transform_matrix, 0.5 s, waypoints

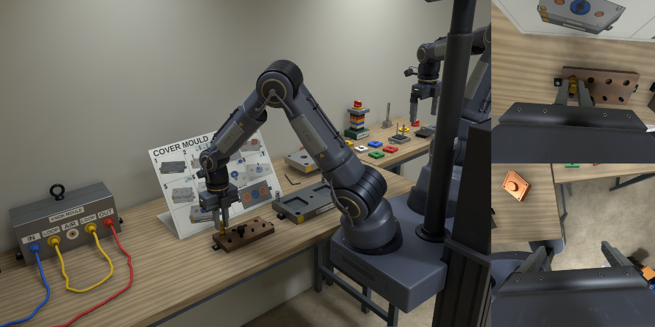R 298 -386 238, 0 0 -100, 0 -100 0, 110. L 388 434 59, 0 1 -100, 0 -100 -1, 17. Base. Camera -566 901 732, 78 -47 -41, -54 -84 -7
right matrix: 1.000 0.000 -0.002 0.298 0.000 -1.000 0.001 -0.386 -0.002 -0.001 -1.000 0.238; gripper: 0.110
left matrix: 1.000 0.003 0.005 0.388 0.003 -1.000 0.006 0.434 0.005 -0.006 -1.000 0.059; gripper: 0.017
base: 0.000 0.000 0.000

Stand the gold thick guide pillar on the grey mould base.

right matrix: 1.000 0.000 -0.001 0.298 0.000 -1.000 0.001 -0.386 -0.001 -0.001 -1.000 0.238
left matrix: 1.000 0.000 -0.001 0.387 0.000 -1.000 0.001 0.423 -0.001 -0.001 -1.000 0.099; gripper: 0.000
